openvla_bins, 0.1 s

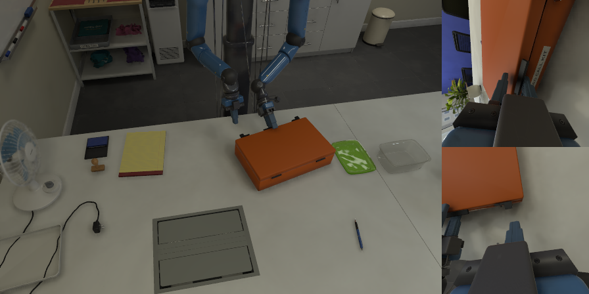R 70 -128 1499, 14 86 48, -91 30 -27, 0. L 264 -101 1553, 33 94 -6, -24 15 96, 32. Base. Camera 1182, 0 -67 -74

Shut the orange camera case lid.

128 128 128 128 128 128 0 128 129 129 128 128 128 85 128 128 128
